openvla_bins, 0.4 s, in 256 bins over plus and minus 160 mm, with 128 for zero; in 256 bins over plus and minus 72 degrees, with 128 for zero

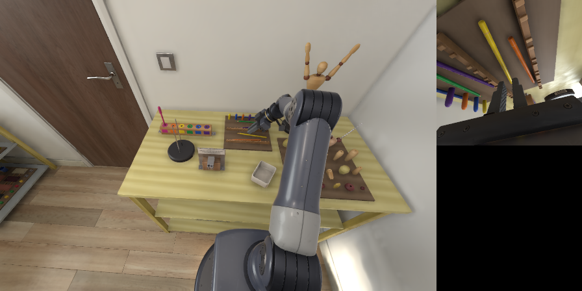R 171 -81 870, -56 44 70, -22 74 -63, 14. Base. Head 4 50. Camera 662, 0 -64 -77

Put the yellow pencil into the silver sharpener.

127 129 129 128 128 128 32 128 128 128 128 128
